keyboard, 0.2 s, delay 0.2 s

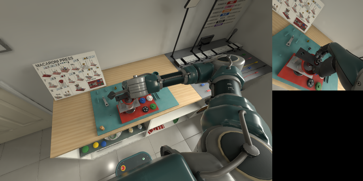R -48 517 325, -1 100 -1, -37 0 93, 25, tips 15 27 124, 24 67 125, 6 67 125, -10 43 56, -22 42 51. Base. Camera 761, 0 83 56, 100 0 0

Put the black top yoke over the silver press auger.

> f4 x15
